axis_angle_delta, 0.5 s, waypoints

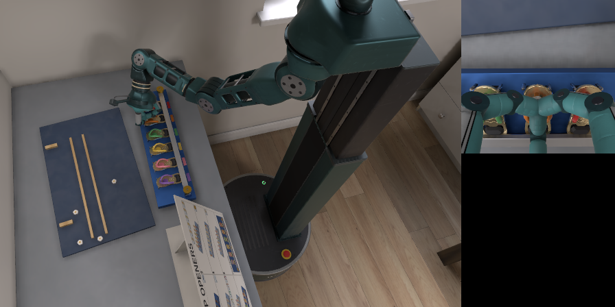R 455 -286 53, 1 0 -100, -45 -89 0, 0, tips 0 -7 135, 6 3 136, -7 4 136. Base. Camera 419 488 1135, -19 -46 -87, -97 24 9

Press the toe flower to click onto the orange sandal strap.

position: 0.2 0.8 0.4; rotation: 0.42 0.62 0.66 0.9; gripper: 0.3; thumb: 0.0 -0.9 0.1; index: 0.6 0.4 -0.1; middle: -0.6 0.3 -0.1
base: 0.0 0.0 0.0
